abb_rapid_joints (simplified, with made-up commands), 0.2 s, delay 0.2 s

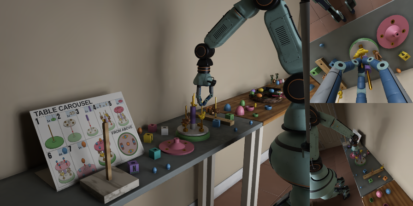R joints 5 10 117 3 44 -29, 397 -29 984, 2 2 -100, 93 38 2, 1, tips 0 -7 146, 8 5 147, -7 4 147. Torso joints 265. Base. Camera -99 1247 1354, 50 -83 -26, -86 -51 -2
MoveAbsJ [5.0,9.8,117.1,3.2,44.1,-29.4], v10, fine, tool0;
g_MoveTo 0.7;
Set_thumb [0.0,-7.0,146.0];
Set_index [7.8,5.2,146.5];
Set_middle [-7.4,4.4,146.7];
Set_torso [265.4];
Set_base [0.0,0.0,0.0];

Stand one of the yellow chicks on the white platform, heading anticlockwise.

MoveAbsJ [5.0,10.8,117.3,3.3,42.9,-29.5], v40, fine, tool0;
g_MoveTo 0.0;
Set_thumb [0.0,2.2,141.0];
Set_index [-5.8,-1.4,138.5];
Set_middle [5.6,-1.3,139.4];
